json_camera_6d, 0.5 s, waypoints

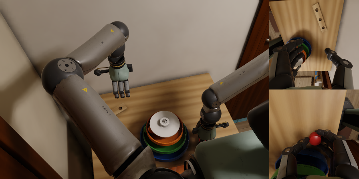R 308 231 1141, 8 60 80, 23 77 -60, 30, tips 0 -22 144, 23 16 145, 0 26 148, -23 14 145. L -52 -9 1064, 8 61 79, -6 -79 61, 62, tips 0 40 145, 23 -39 147, 0 -39 147, -23 -38 147. Base. Camera 1101, -8 -60 -80
{"right": {"position": [0.308, 0.231, 1.141], "rotation": [0.971, -0.226, 0.077, 0.226, 0.769, -0.599], "gripper": 0.030, "thumb": [0.000, -0.022, 0.144], "index": [0.023, 0.016, 0.145], "middle": [0.000, 0.026, 0.148], "ring": [-0.023, 0.014, 0.145]}, "left": {"position": [-0.052, -0.009, 1.064], "rotation": [-0.995, 0.099, 0.028, -0.061, -0.786, 0.615], "gripper": 0.062, "thumb": [0.000, 0.040, 0.145], "index": [0.023, -0.039, 0.147], "middle": [0.000, -0.039, 0.147], "ring": [-0.023, -0.038, 0.147]}, "base": [0.000, 0.000, 0.000]}

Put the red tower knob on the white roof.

{"right": {"position": [0.287, 0.179, 1.072], "rotation": [0.615, -0.657, 0.436, 0.785, 0.455, -0.421], "gripper": 0.015, "thumb": [0.000, -0.014, 0.142], "index": [0.023, 0.014, 0.144], "middle": [0.000, 0.012, 0.144], "ring": [-0.023, 0.012, 0.145]}, "left": {"position": [-0.052, -0.009, 1.064], "rotation": [-0.995, 0.098, 0.027, -0.061, -0.787, 0.614], "gripper": 0.062, "thumb": [0.000, 0.041, 0.145], "index": [0.023, -0.038, 0.147], "middle": [0.000, -0.039, 0.147], "ring": [-0.023, -0.039, 0.147]}, "base": [0.000, 0.000, 0.000]}
